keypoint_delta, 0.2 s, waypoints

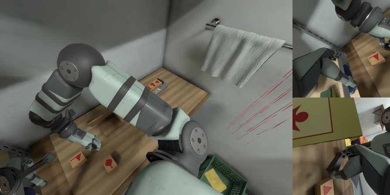R -244 524 173, -3 98 -20, 99 0 -14, 50, tips 13 7 105, 19 70 105, 5 70 105, -8 34 51. L -335 410 56, 1 100 0, 86 -1 -52, 81, tips 13 10 103, 18 -89 104, 3 -89 105, -11 -90 102. Base. Head -59 49. Camera 1467, 0 75 66, 100 0 0

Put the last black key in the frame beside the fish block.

R527452512512501501483501500t501527495i499486498m500486497r500500498 L501500500499500499499499499 B500500500 E501500
